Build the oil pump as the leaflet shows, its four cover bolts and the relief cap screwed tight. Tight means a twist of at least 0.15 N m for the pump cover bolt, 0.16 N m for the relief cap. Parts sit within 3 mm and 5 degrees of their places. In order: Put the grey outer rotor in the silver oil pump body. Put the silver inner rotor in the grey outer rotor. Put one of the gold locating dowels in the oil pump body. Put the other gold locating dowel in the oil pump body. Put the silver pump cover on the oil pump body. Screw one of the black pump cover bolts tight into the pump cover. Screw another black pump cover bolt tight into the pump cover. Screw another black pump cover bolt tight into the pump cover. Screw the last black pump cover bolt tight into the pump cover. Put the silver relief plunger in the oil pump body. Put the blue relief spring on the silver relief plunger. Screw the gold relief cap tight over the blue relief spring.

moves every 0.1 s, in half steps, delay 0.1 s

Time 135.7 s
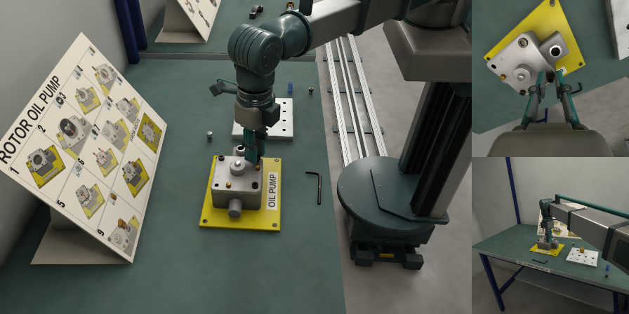C542 R507631396500600500554500584017e525577413

hold
hold
hold
hold
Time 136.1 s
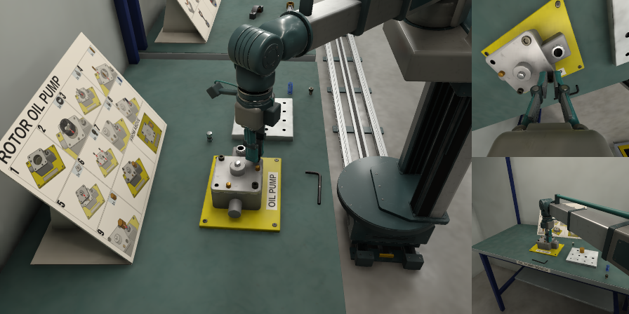C542 R507632396499600500552500585011e525577413

R500500500498508499500
R502500501498546499500
R503500502498592499500
R505500503500626500500
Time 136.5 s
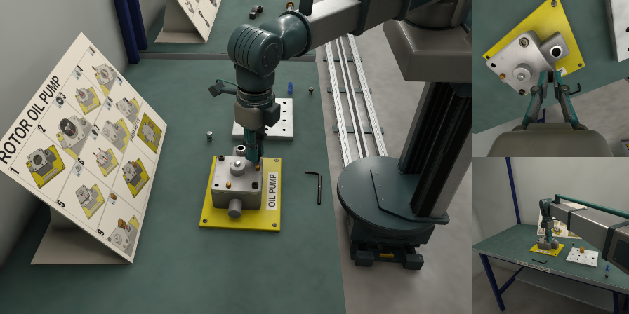C542 R507632396500600500568500573011e525577413

R508500503500642500500
R506500502500646500500
R507500500500648500500
R508500498498646499500
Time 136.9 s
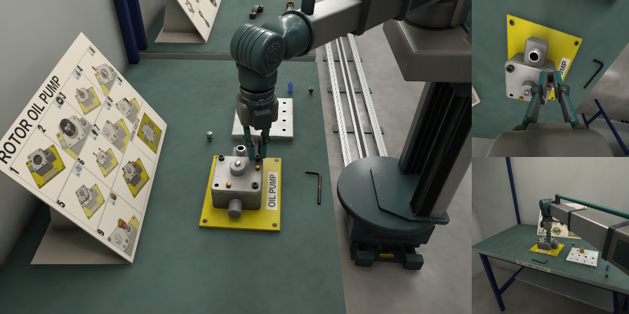C542 R509632396500600500600500500011e526577414

R507500497498646499500
R506500494497646501500
R506500494500640500500
R503500495500602500500
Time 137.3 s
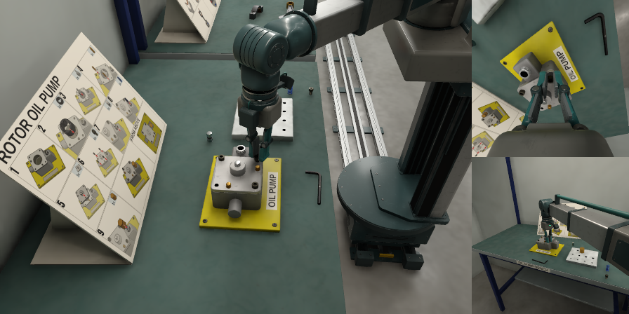C542 R510632396499600500568501427011e528577413

R501500498500556500510
R500500500500520500506
hold
R500500500
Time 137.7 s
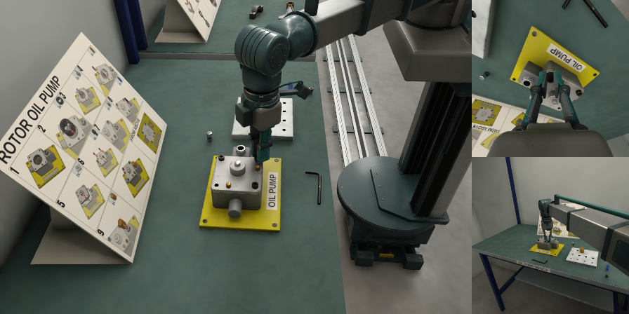C542 R510632396499600500548501412017e528577413

R500500500500492500500
R499500502500454500500
R496500502500408500500
R495500504500372500500
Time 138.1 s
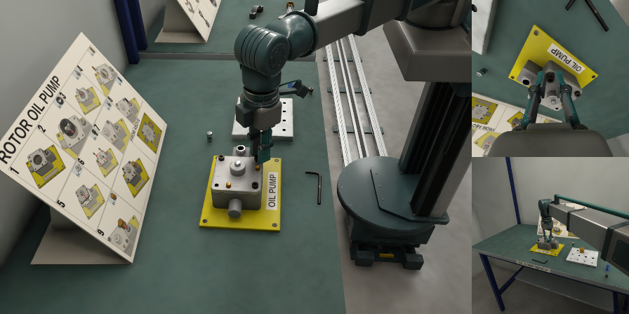C542 R510632396499600500565501424017e528577413

R492500505500358500500
R493500503500354500500
R492500502500354500500
R493500500500352500500
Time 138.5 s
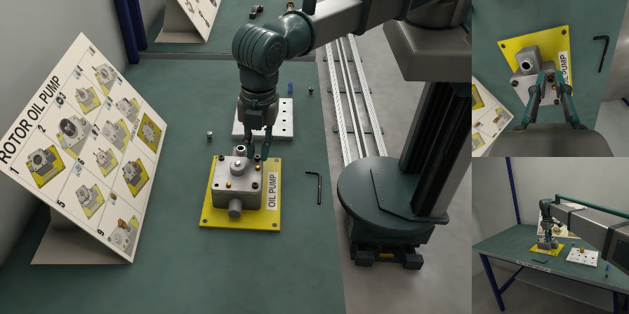C542 R509632396500600500600500495017e527577414

R494500498500352500500
R495500497502352501500
R494500494502360501500
R496500495502400501500
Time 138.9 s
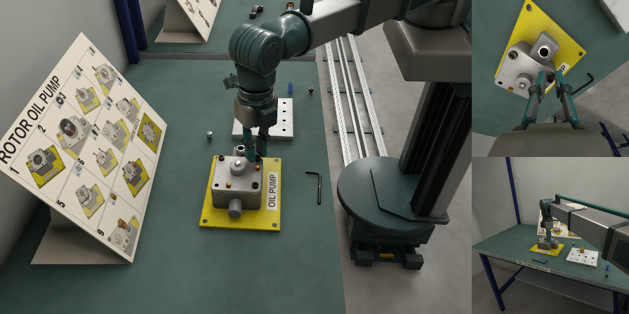C542 R508632396499600500571500571017e526577413

R497500498500446500483
R500500500
hold
hold
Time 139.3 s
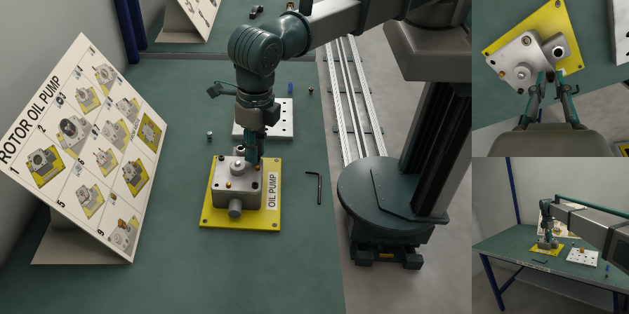C542 R507632396500600500552500585017e525577413

hold
hold
hold
hold
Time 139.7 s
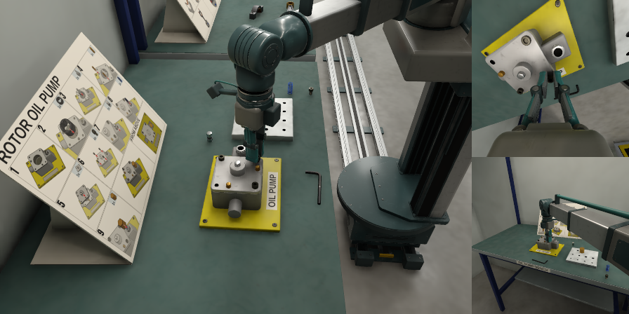C542 R507632396500600500552500585011e525577413

R500500500500506500500
R502500501500546500500
R502500504500590500500
R505500503500628500500
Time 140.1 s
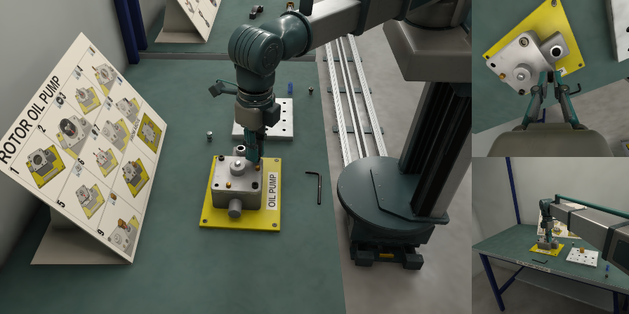C542 R507632396499600500568500573011e525577413

R505500503500642500500
R506500502500646500500
R507500500498646499500
R507500500498646499500
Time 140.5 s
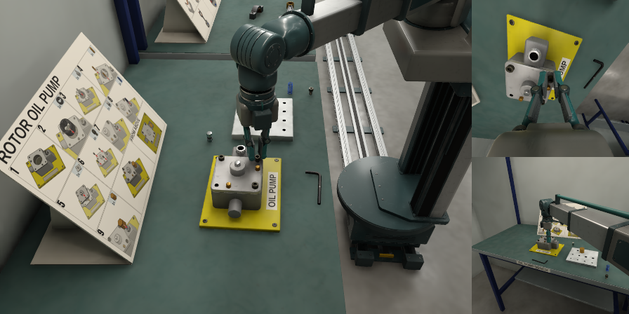C542 R509632396500600500600500500011e526577414

R507500497498648499500
R505500496500648500500
R506500494500640500500
R503500495500600500500
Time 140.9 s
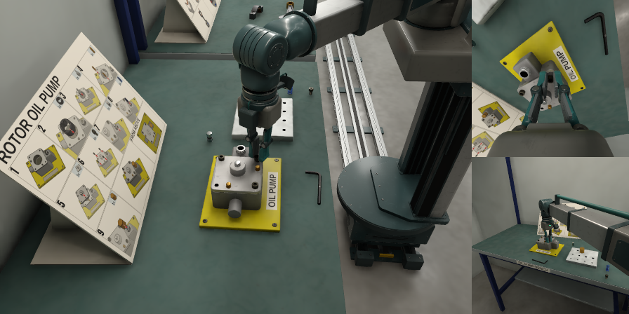C542 R510632396500600500568501426011e527577413

R501500498500556500510
R500500500500520500506
R500500500
hold
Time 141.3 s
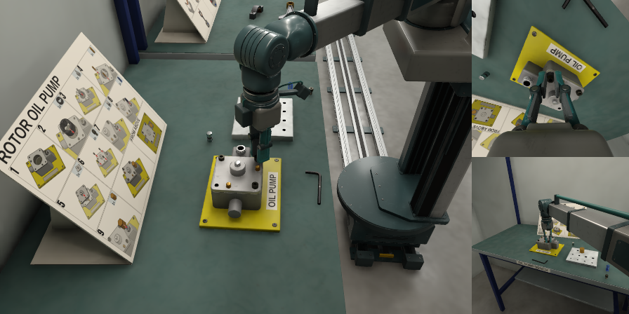C542 R510632396500600500548501412021e528577413

R500500500500492500500
R499500502500452500500
R498500503500408500500
R495500504500372500500
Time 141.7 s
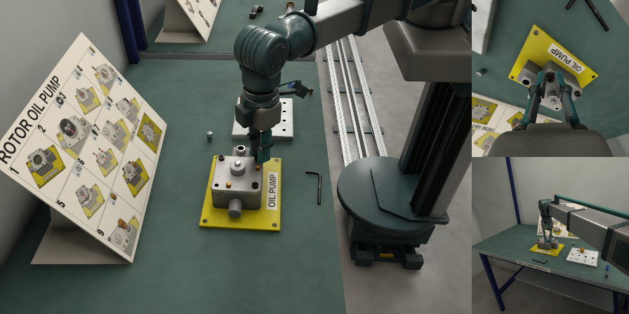C542 R510632396500600500565501424017e527577413

R495500504500358500500
R493500503500354500500
R492500502500354500500
R491500499500354500500
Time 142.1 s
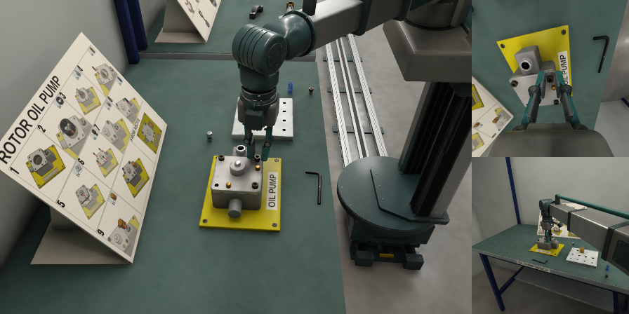C542 R509632396500600500600500495017e527577414

R492500497500354500500
R493500496502352501500
R495500497502360501500
R497500498500398500500
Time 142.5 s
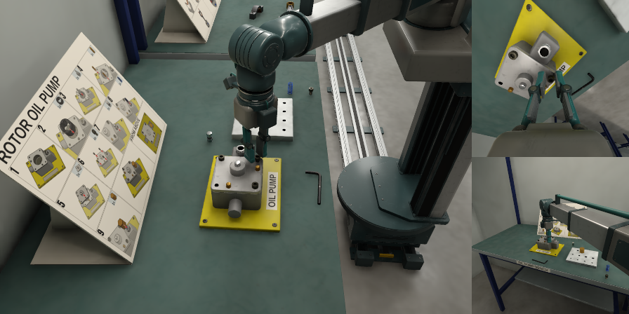C542 R507632396499600500571500570017e525577413

R498500499500444500500
hold
hold
hold
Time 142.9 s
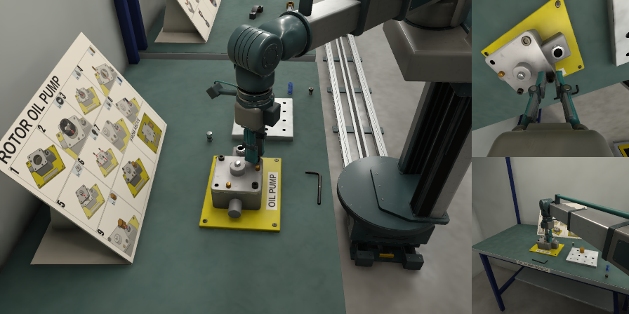C542 R507632396500600500552500586017e525577413

hold
R500500500500500500483
hold
hold
hold
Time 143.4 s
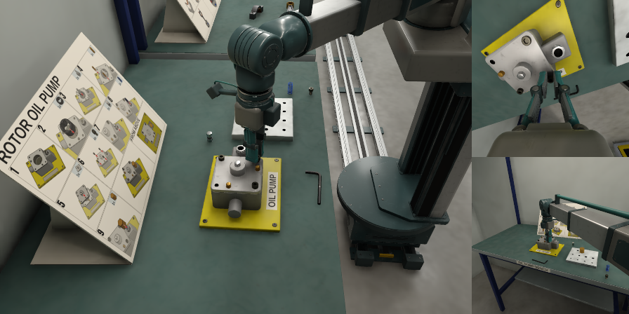C542 R507632396499600500552500586011e525577413

hold
hold
R502500501500526500500
R503500502500570500500
R505500503500612500500
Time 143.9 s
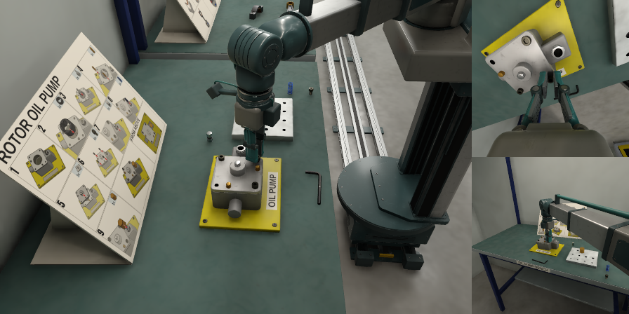C542 R507632396499600500557500582011e525577413

R505500503500636500500
R506500502498644499500
R507500500498646499500
R507500500498648499500
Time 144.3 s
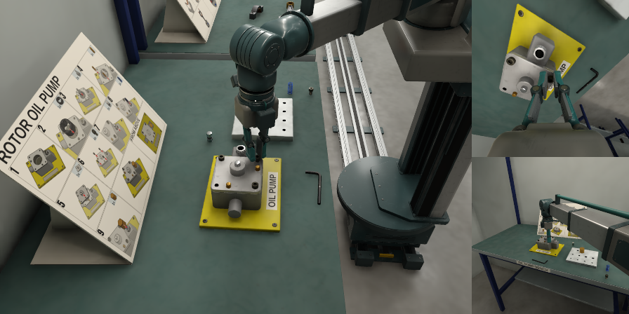C542 R508632396499600500598500521011e526577414

R507500497500648500500
R507500497500648500500
R506500494498648499500
R503500495497622501500
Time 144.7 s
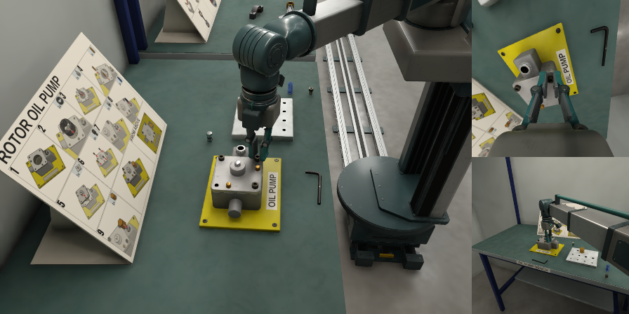C542 R509632396500600500581501441011e527577413

R502500497497578501500
R501500498500534500510
R498500499500510500506
hold
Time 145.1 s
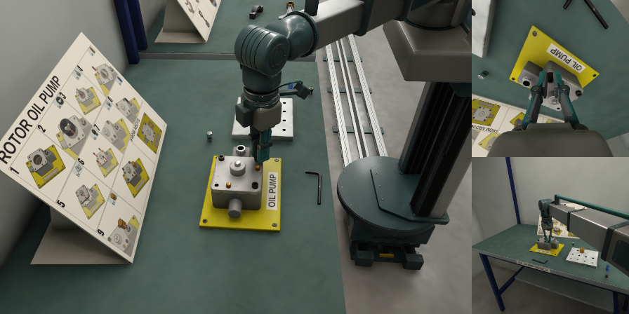C542 R510632396500600500548500412014e528577413

R500500500
R501500503500474500500
R498500503500430500500
R497500505500388500500
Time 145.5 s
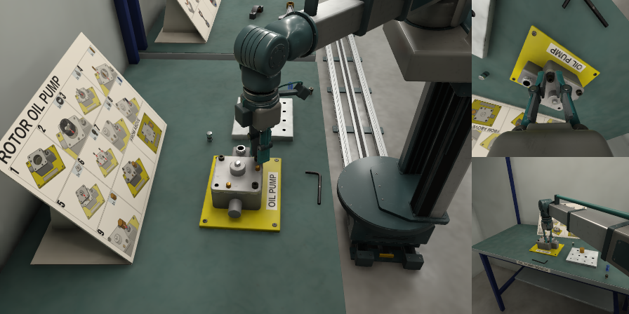C542 R510632396499600500553500415017e528577413

R495500504500364500500
R493500503500356500500
R492500502502354501500
R493500500502354501500
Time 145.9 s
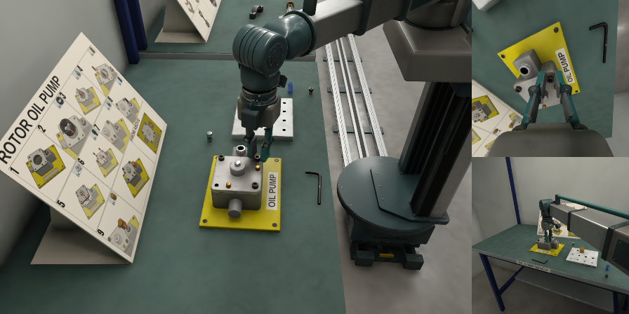C542 R509632396500600500597500474017e527577414

R494500498502352501500
R495500497500352500500
R493500496500352500500
R495500497500378500500
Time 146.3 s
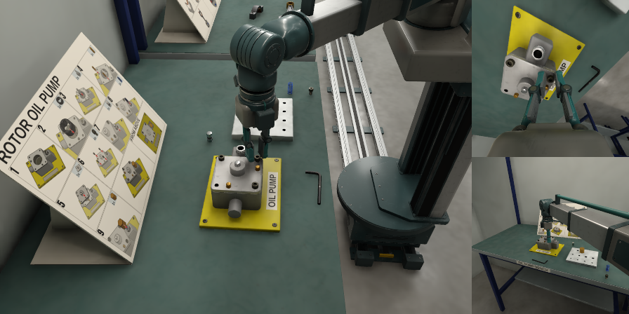C542 R508632396500600500584500555017e526577414

R497500498500422500500
R498500499500466500483
R500500500500490500500
hold
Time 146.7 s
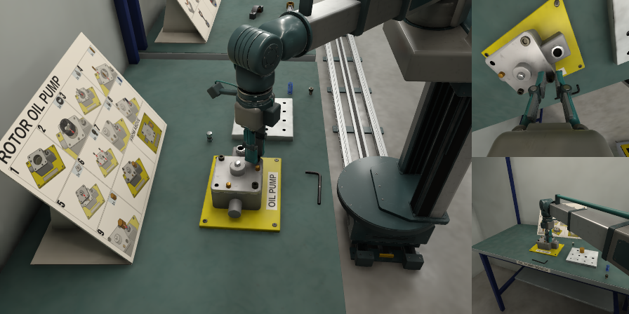C542 R507632396500600500552500585013e525577413

hold
hold
hold
R502500501500526500500
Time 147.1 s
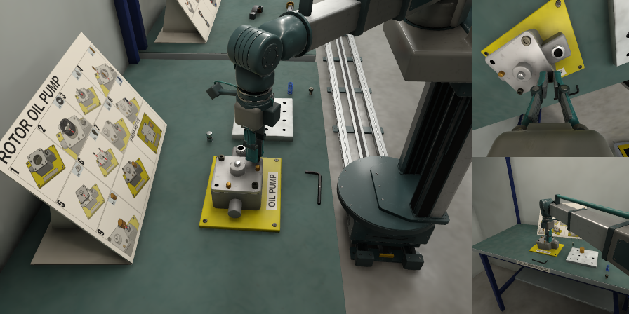C542 R507632396500600500552500585011e525577413

R503500502500570500500
R505500503500612500500
R505500503500636500500
R506500502500644500500
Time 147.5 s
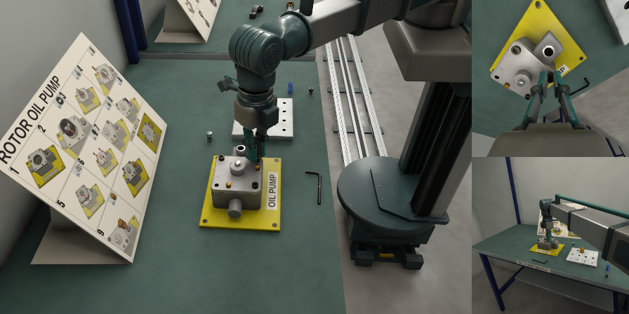C542 R508632396499600500587501550011e526577414

R507500500500646500500
R507500500498646499500
R507500497498648499500
R507500497498648499500
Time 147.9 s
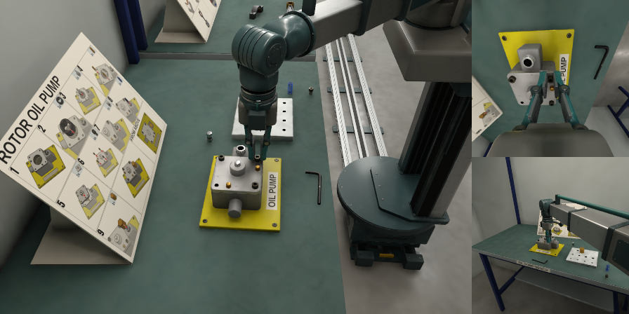C542 R509632396499600500595501470011e527577414

R506500494500648500500
R503500495500622500500
R502500497500578500500
R499500497498534499510
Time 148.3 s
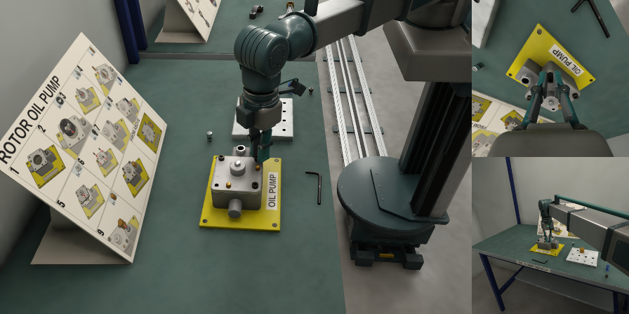C542 R510632396500600501552501414011e528577413

R498500499497510501506
hold
R500500500500500500500
hold
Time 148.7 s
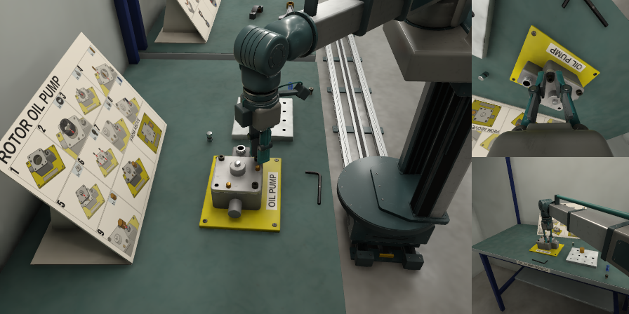C542 R510632395500600500548500412017e528577413

hold
R499500502500474500500
R498500503500430500500
R495500504500388500500
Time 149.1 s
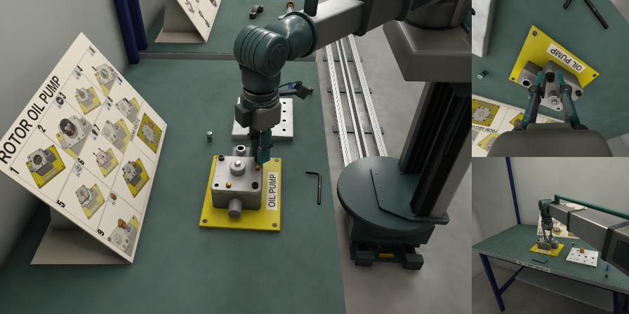C542 R510632396500600500559500419017e527577413

R495500504500364500500
R493500503502356501500
R493500503502354501500
R493500500502354501500
